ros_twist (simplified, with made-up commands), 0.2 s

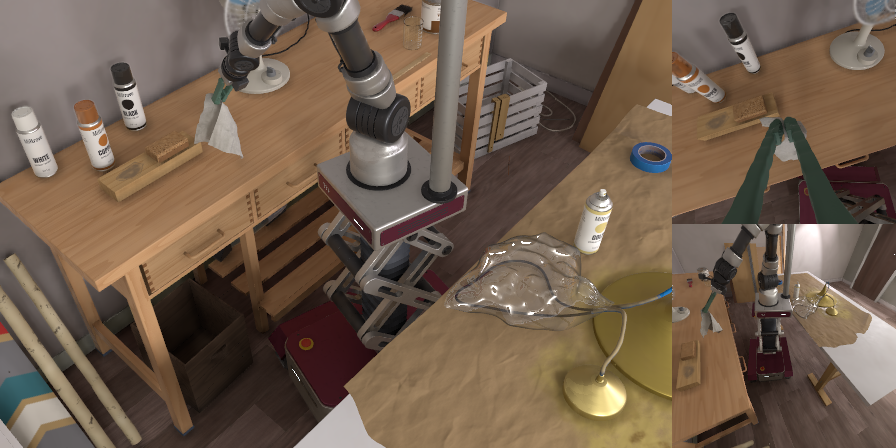R 310 -365 1094, 11 -61 -79, -99 -17 -1, 1. Camera 789 1157 2111, -34 -64 -69, -87 50 -3

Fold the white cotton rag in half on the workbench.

twist: {linear: {x: 0.000, y: 0.000, z: 0.000}, angular: {x: 0.00, y: 0.00, z: 0.00}}
gripper: {position: 0.000}
